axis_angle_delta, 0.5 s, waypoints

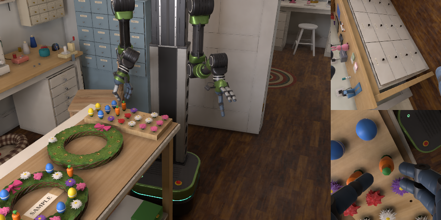R 366 -140 983, 0 0 -100, -84 54 0, 33, tips 0 -25 146, 12 25 147, -12 25 147. L 459 439 1047, 71 41 -56, -49 -28 -83, 126, tips 0 75 145, 12 -74 147, -12 -74 147. Base. Camera 1920 541 1795, -85 -24 -47, -27 96 0

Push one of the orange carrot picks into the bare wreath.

right position: 0.0 0.0 -4.0; rotation: 0.61 -0.32 -0.73 0.5; gripper: 0.3; thumb: 0.0 1.1 0.0; index: 0.0 -1.1 0.0; middle: 0.0 -1.1 0.0
left position: 0.0 0.0 0.1
